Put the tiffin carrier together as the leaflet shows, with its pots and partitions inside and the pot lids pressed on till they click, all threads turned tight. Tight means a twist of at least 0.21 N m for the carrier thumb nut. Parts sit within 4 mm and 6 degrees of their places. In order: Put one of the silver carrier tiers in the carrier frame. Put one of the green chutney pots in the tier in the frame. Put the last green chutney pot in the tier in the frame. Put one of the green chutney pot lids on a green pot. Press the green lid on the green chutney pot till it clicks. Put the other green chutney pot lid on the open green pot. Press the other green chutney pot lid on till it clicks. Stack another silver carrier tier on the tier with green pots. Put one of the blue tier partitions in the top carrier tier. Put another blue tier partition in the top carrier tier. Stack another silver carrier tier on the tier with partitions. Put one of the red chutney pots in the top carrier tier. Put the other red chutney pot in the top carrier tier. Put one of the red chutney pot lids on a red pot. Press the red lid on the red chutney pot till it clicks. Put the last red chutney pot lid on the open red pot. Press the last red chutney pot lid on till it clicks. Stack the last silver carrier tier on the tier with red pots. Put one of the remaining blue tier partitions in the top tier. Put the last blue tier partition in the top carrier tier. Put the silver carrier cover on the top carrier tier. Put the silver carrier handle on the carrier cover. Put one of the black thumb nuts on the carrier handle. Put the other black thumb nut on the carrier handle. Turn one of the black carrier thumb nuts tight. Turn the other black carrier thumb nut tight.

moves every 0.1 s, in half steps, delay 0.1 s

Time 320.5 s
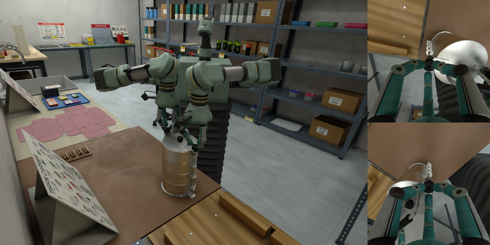C526 R486598447500600500554500584019t500483647i515509646m485509646e423558469 L514598414500600500400500505020t500517646i515492647m484490647e577540448

R502498502500496500500
hold
hold
R502496502500450500500 L502498502500450500500
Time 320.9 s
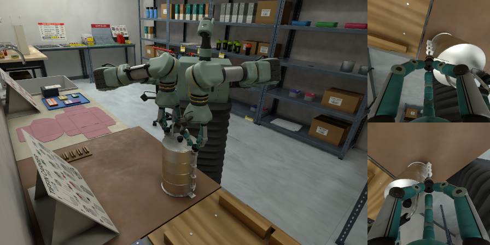C526 R486598446500600500553500585019t500483647i515509646m485509646e423558469 L514598414500600500400500503019t500517646i515492647m485491647e576540448

R502496502500400500500 L501498504500400500500
R502496502500356500500 L501498504500358500500
R502498502500352500500e495476507 L501498504498354500500
R502504502500390500500 L504504503498390500500
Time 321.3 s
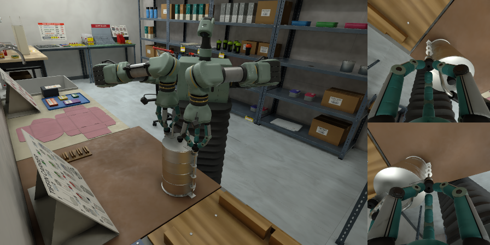C526 R486598446500600500492500600019t500483647i515509646m485509646e422553471 L514598415500600500417500444019t500517646i515492647m485491647e577541447

R502510502500448500500 L504510503498446500500
R502510502500528500500 L504510503500526500500
R502506502498594500500 L502506502500594500500
R502504502500638500500 L502504500500638500500
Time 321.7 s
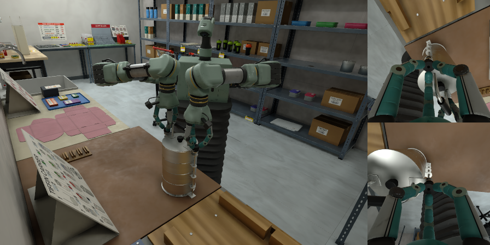C526 R486599447500600500486500599019t500483647i515509646m486509646e422555471 L514599415500600500422500438018t500517646i515491647m485492646e577542447

R502504500500656500500m499500501 L502504500500656500500t500500501m500499501e496498501
R502502500502662500500 L502504500500662500500
R502502500502654500500 L502502500500656500500m500498501
R502496502502614500500 L502498500500614500500t500501500
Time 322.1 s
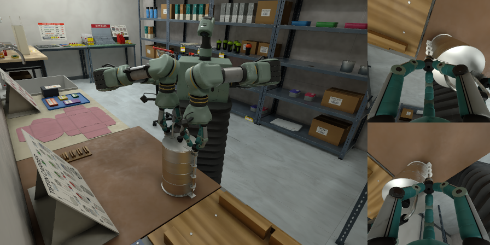C526 R486599446500600500566500575019t500483647i516509646m485509646e423560469 L514599415500600500402500519018t500517647i515491647m485493646e576540448

R502490502500556500500i499500500m499499501 L502492500500556500500
R502488502500476502500m499499501 L502490500500474500500m500497501
R502490502500410502500e497478504 L504492501500410500500
R501494504500364502500m500500499 L504494503500364500500
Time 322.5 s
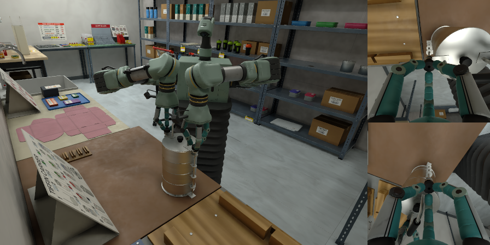C526 R486598446500600500571500570019t500483647i515509646m484509647e423559469 L514598414500600500403500526020t500518647i515492647m485490647e576539448

R501496504500346500500m501500499 L503496505500346500500m500501500
R503496505500340500500 L503496505500340500500t500499500
R504498503500348500500 L501500504498348500500e499524494
R502504502500390500500 L502506502498390500500
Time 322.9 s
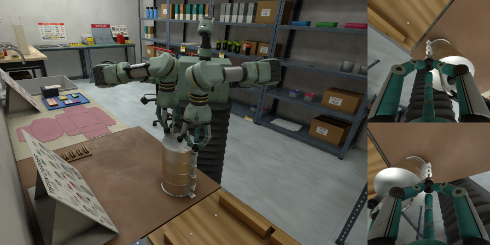C526 R486598447500600500492500600019t500483647i515509646m485509647e422553471 L514598414500600500417500444019t500517647i515492647m485491647e577541447

R502510500500448500500 L502510502500446500500
R502510500500528500500 L504510503500528500500
R502506502500594500500 L504506503500594500500
R502504502500638500500 L504504503500638500500
